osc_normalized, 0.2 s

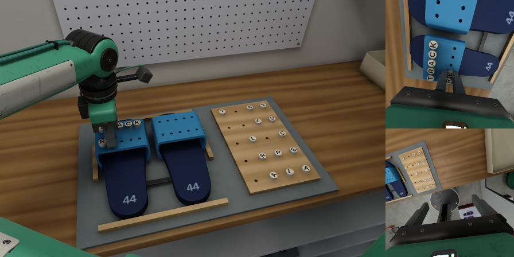R 488 -185 400, 0 0 -100, 0 -100 0, 110. L 552 401 95, 0 0 -100, -100 -10 0, 15. Camera 75 304 565, 71 -13 -69, -15 -99 3

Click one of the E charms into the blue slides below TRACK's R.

[-0.002, -0.002, 0.001, 0.000, 0.000, 0.000, -1.00, -0.002, 0.000, -0.067, 0.000, 0.000, 0.000, 1.00]
